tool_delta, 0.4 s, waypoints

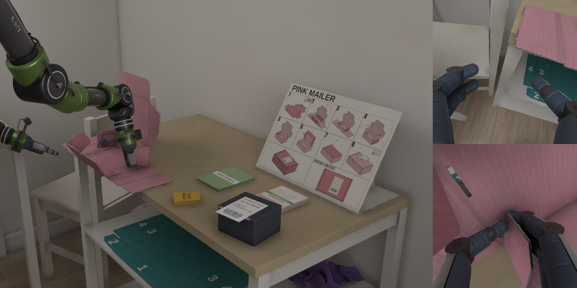R -273 663 1602, 5 92 39, -32 -35 88, 0, tips 0 -3 141, 12 10 147, -12 9 147. L -611 691 1791, 58 56 59, 75 -9 -65, 70, tips 0 44 145, 12 -43 146, -12 -43 146. Base. Camera 1481, 0 35 94, 100 0 0

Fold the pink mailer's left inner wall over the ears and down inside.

R504494515501501500501t500512495i500482492m500485494 L480496530492481443501t500500500i500500500m500500500 B500500500
